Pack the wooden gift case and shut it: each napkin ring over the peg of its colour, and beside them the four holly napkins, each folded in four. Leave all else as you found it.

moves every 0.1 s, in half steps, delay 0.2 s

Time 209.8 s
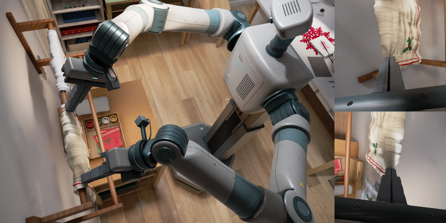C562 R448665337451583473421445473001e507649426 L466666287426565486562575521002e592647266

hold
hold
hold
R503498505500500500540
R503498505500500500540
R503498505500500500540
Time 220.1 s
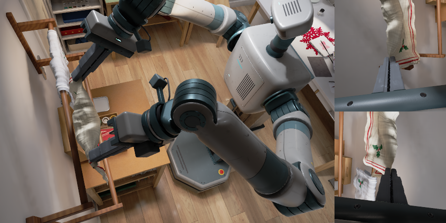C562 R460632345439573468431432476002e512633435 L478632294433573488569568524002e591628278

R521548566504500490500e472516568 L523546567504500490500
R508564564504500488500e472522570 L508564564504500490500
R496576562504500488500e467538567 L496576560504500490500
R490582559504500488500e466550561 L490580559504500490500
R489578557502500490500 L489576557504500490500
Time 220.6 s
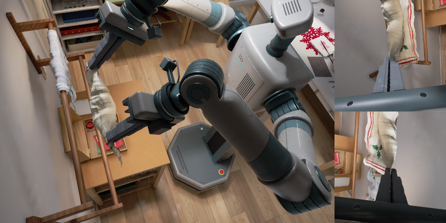C562 R466640358444577470427437475002e506637450 L483640308438577489574563525002e590628278

R491570551503500492500 L490568551503500492500
R495550540501500494500 L495550540503500494500
R500532526 L500532526
R502516514 L504518515
R503506507502500498500 L503508507500502498500
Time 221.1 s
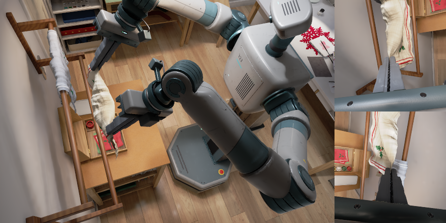C562 R463655368449581471423442474002e501646460 L480655318442581491577558527002e585631279

hold
L502498502
hold
hold
hold
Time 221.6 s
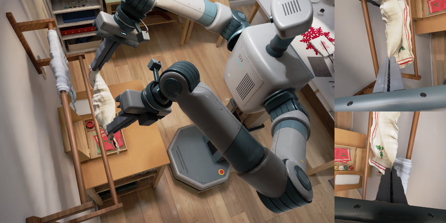C562 R463657369450582472422443473002e501647460 L480657319443582492578557526002e585632280

hold
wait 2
B495500500
B484500500
L508496503 B469500500
B455500500
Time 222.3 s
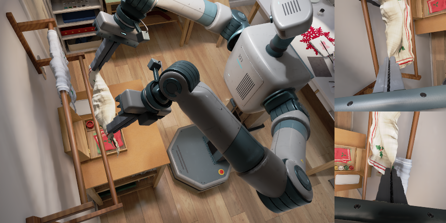C562 R464657370450582472422443473002e503647461 L481657319443582492578557526002e587632281

B446500500
B443500500
B446500500
B454500500
B467500500
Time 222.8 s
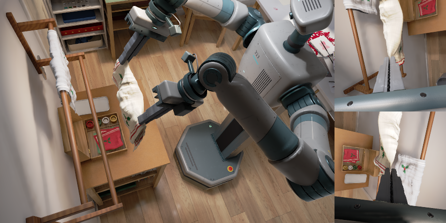C562 R494655380449581472423442473002e529646470 L512655330442581491577558526002e614631290

B482500500
hold
hold
hold
hold
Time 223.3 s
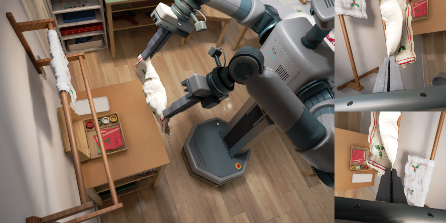C562 R500657383450582472422443473002e538647473 L517657332443582491578557526002e621632293

hold
hold
hold
hold
hold
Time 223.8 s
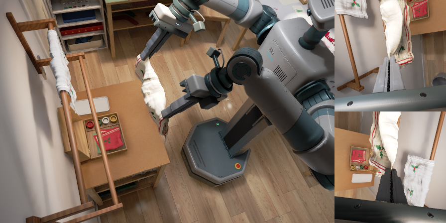C562 R502656383449581472423443473002e538646473 L519656333442581491577558526002e622632293

hold
hold
hold
hold
R506498503 L506498503
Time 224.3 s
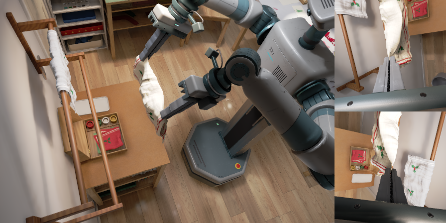C562 R500657382450582472422443473002e538647473 L517657332443582491578557526002e622632293

R502504502 L502504502
R500514502e499516496 L500514502e491516503
R500524502e499528496 L500524502e493528503
R502536502e501540496 L502536502e493542503
R504546503e499550496 L504546503e493550503
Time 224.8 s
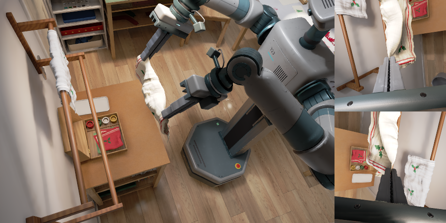C562 R500659383450582472422443473002e538649473 L518659332443582491578557526002e622633293

R504556503e496558497 L504556503e494558501
R504560503e496564497 L504560503e494560499
R502558502e496562497 L502558502e494560501
R502554502e499558496 L502554502e493558503
R502556502e499558496 L502554502e494560501
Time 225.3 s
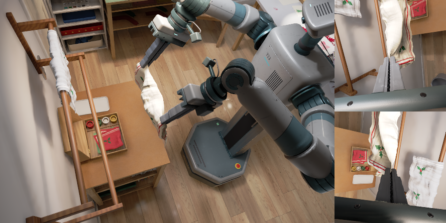C562 R500669383450582472422443473002e537660474 L518669332443581491578557526002e622644292

R504552503e499556496 L504552503e493558503
R504552503e499556496 L504552503e493558503
R504552503e499558496 L504552503e493558503
R504552503e499556496 L504550503e493556503
R502550502e499554496 L502548502e493554503
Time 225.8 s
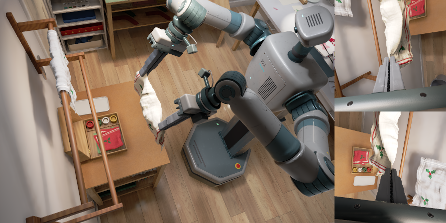C562 R500681383450582472422443473002e537671474 L518681332443581491578557526002e622656292

R502550502e499554496 L502550502e493554503
R502548502e499554496 L502550502e493554503
R504550503e499554496 L504550503e493556503
R504550501e499554496 L504550503e493556503
R504550501e499554496 L504550503e493556503
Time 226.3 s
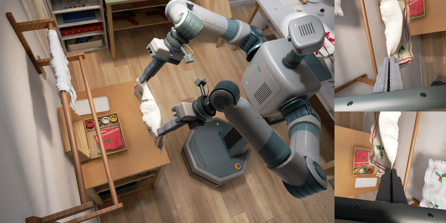C562 R500692383450582472422443473002e537682474 L518692332443582491578557526002e622667292

R504548503e499554496 L502548502e495554503
R502548502e499554496 L502548500e495554503
R502550502e499556496 L502550502e495554503
R502550502e499556496 L504550503e493556503
R504550503e501554496 L504550503e493556503
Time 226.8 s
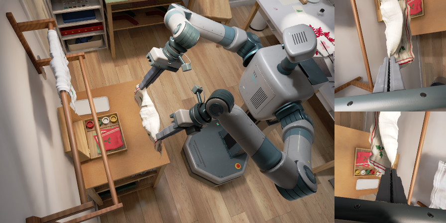C562 R500704383450582472422443473002e537693474 L518704332443582491578557526002e622678292

R504544503e501552494 L504544503e493554505
R504534503e503542494 L502534502e495546507
R502520502e501528494 L502520502e495530507
hold
hold
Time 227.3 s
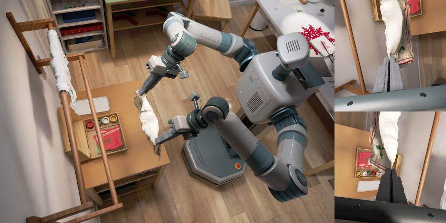C562 R500712383450582472422443473002e538703473 L518712332443582492578557526002e622688293

hold
hold
hold
hold
hold
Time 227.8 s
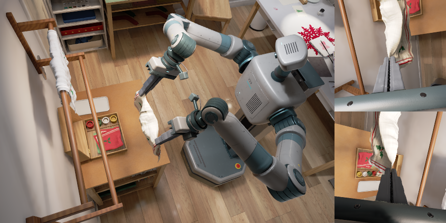C562 R500713383450582472422443473002e538703473 L518713332443581491578557526002e622688293

hold
hold
hold
R502508502 L502508502
R501522504 L501520504
